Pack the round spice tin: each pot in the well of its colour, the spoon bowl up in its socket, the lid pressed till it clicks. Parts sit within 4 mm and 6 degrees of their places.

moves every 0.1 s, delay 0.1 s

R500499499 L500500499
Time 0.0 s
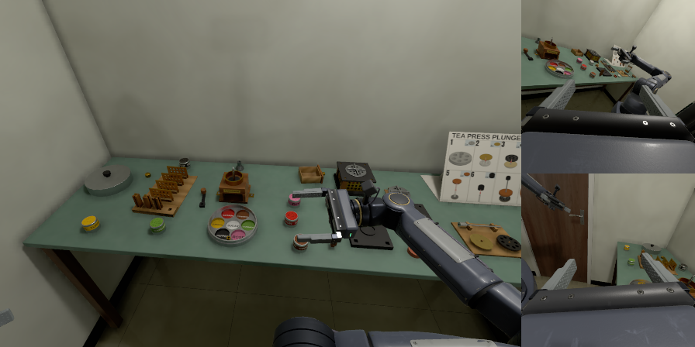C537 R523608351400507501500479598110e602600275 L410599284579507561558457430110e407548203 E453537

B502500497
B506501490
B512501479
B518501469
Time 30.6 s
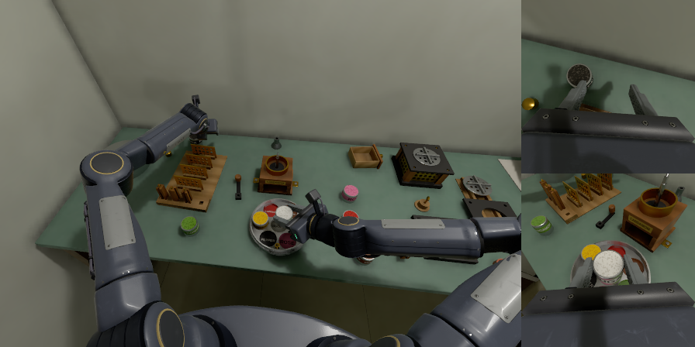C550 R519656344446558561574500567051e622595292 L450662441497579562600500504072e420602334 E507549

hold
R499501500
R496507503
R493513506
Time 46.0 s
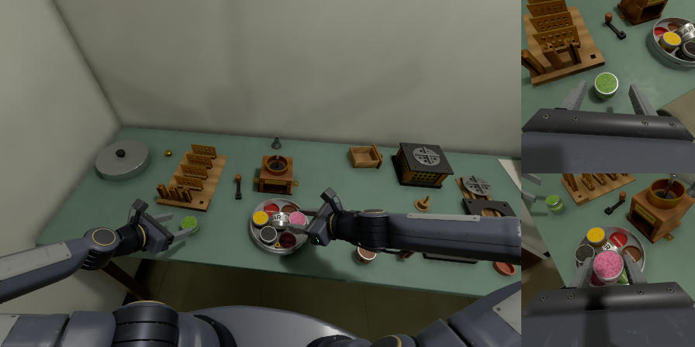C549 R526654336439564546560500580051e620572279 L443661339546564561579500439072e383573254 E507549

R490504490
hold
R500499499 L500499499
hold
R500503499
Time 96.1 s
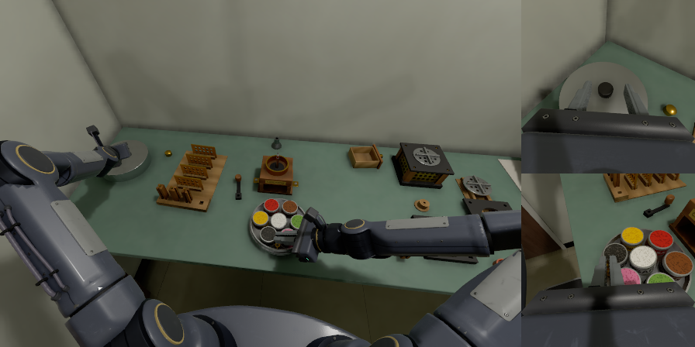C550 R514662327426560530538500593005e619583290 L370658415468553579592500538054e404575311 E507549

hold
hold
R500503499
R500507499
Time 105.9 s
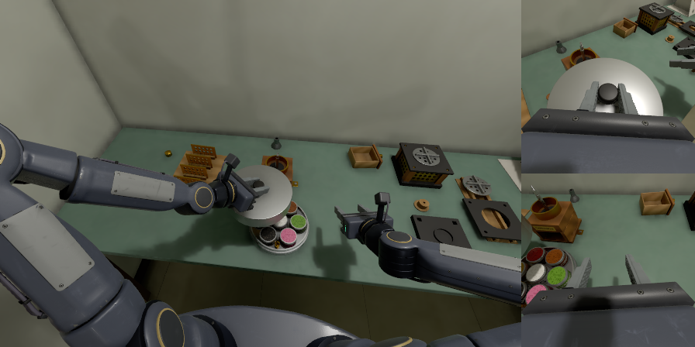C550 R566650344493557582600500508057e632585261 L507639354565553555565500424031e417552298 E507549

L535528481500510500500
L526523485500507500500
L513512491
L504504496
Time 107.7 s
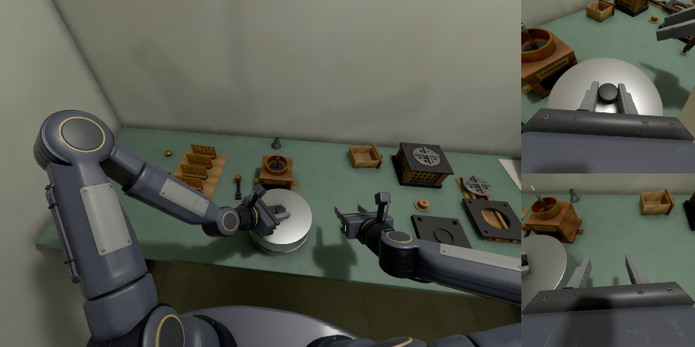C550 R566650344493557582600500508057e632584261 L521659347571553546554500416031e427569323 E507549

L499510499
L500509499
L500505499
hold
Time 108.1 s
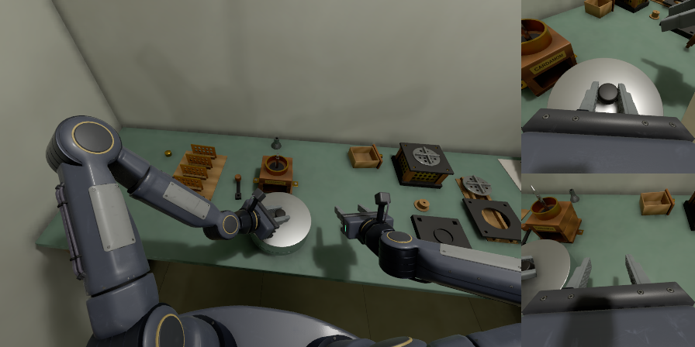C550 R566650344493557582600500508057e632584261 L521662347571553546554500416031e427574326 E507549

hold
L499508499
L499514498
L499519498
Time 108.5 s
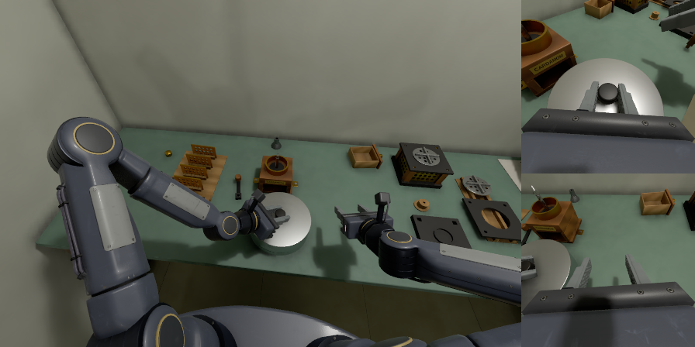C549 R566650344493557582600500508057e632585261 L521663348572552546554501416031e426575327 E507549

L499523499
L499523499
hold
L500500501500500500500
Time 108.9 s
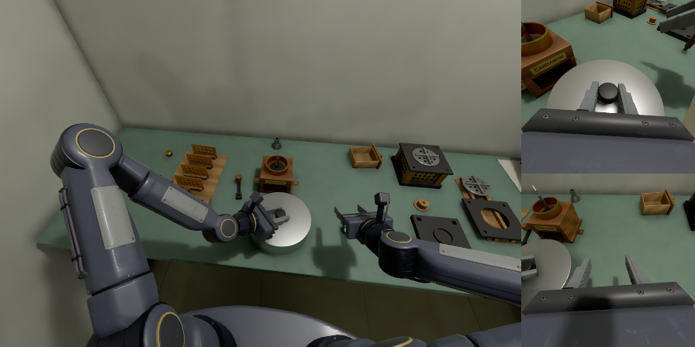C549 R566650345493557582600500508057e633585262 L521663348574548547553501415031e424580329 E507549

hold
hold
hold
hold
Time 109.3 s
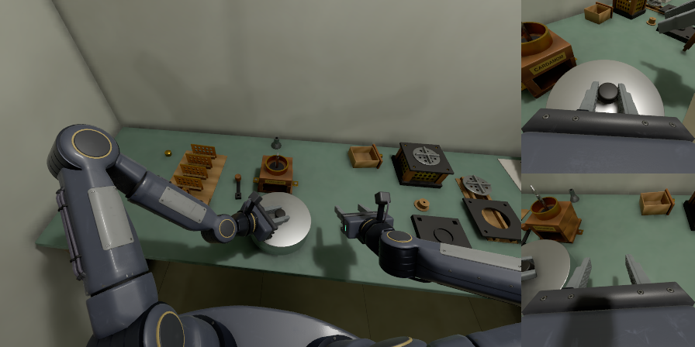C550 R566650344493557582600500508057e632584261 L521663348574548547553500415031e423580328 E507549

L501499501
L501498501
L501497501
hold
hold
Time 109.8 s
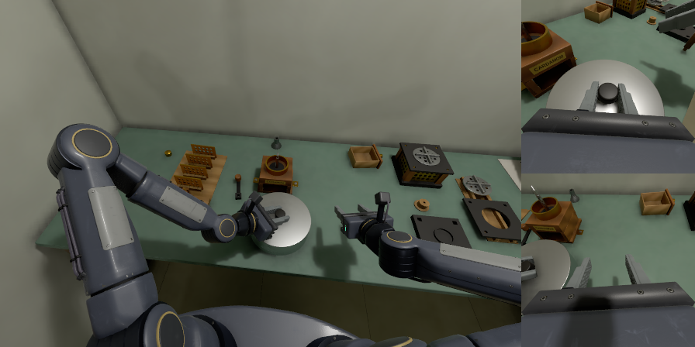C550 R566650344493557582600500508057e632584261 L521663347574548547553500415031e423579328 E507549

L501499501
L501500501501500500515
hold
hold
hold
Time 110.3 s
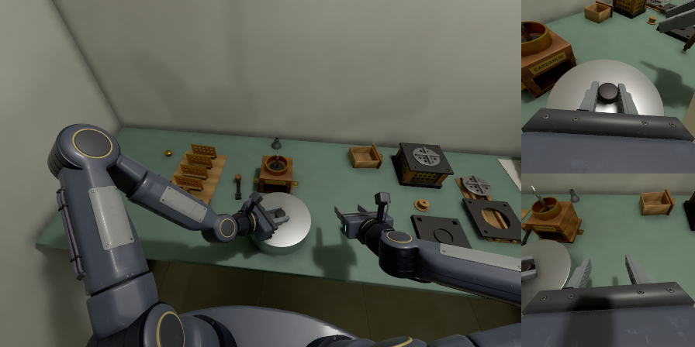C550 R566650344493557582600500508057e632584261 L521663348574548547553501415043e423579328 E507549

hold
hold
L499499498
L496491497
L492480494500500500514
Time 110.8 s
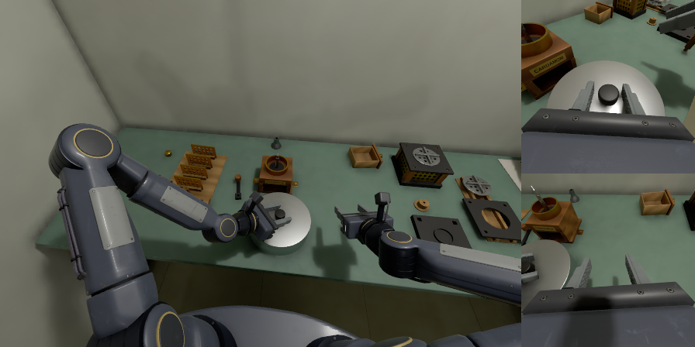C550 R566650344493557582600500508057e632584261 L521663348574548547553501415046e423579328 E507549

L485471490
L480467487
L477466485e481464458
L476468484e480467454
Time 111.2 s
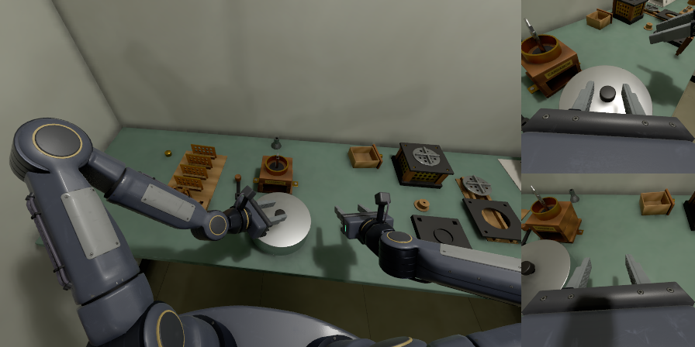C550 R566650344493557582600500508057e632584261 L516652344574548547553501415047e417568317 E507549

L479475486
L485483489
L492491494
L497496498
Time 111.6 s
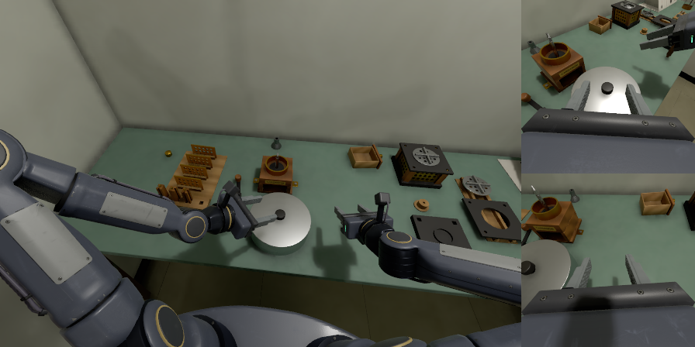C550 R566650344493557582600500508057e632585261 L507642339574548547553501415060e410558301 E507549

hold
hold
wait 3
L500500498
hold
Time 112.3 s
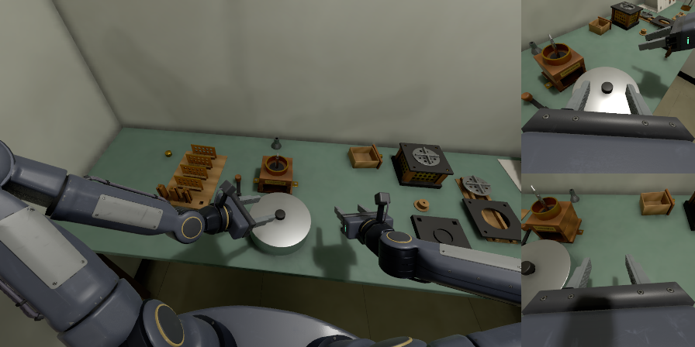C550 R566650344493557582600500508057e632585261 L507641339574548547553501415060e409557299 E507549

hold
L499500499
hold
hold
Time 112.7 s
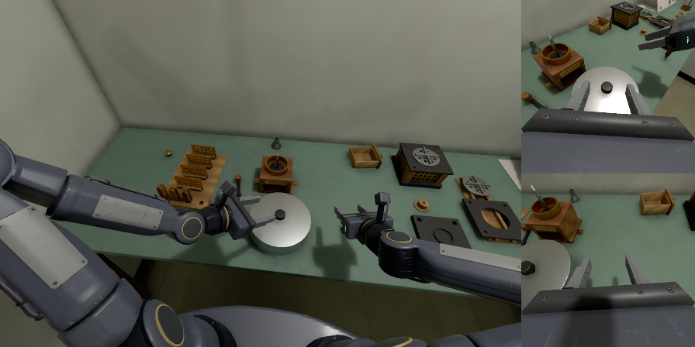C550 R566650344493557582600500508057e632585261 L507641338574548547553501415060e409557299 E507549

hold
hold
hold
hold
